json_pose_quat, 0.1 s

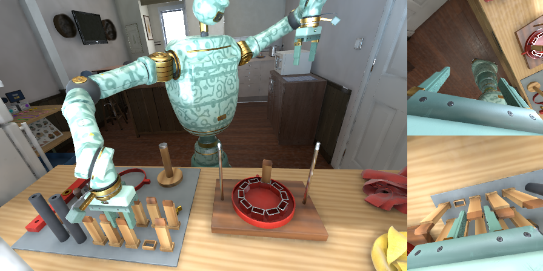R 394 -584 112, 0 1 -100, -70 -72 0, 40. L 399 255 427, 0 0 -100, 0 -100 0, 110. Base. Camera 819 -569 543, -74 49 -47, 59 80 -9
{"right": {"position": [0.394, -0.584, 0.112], "rotation": [0.003, -0.926, 0.377, 0.001], "gripper": 0.040}, "left": {"position": [0.399, 0.255, 0.427], "rotation": [0.000, -1.000, 0.000, -0.001], "gripper": 0.110}, "base": [0.000, 0.000, 0.000]}

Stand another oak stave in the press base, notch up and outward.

{"right": {"position": [0.394, -0.584, 0.107], "gripper": 0.003}, "left": {"position": [0.398, 0.256, 0.427]}}
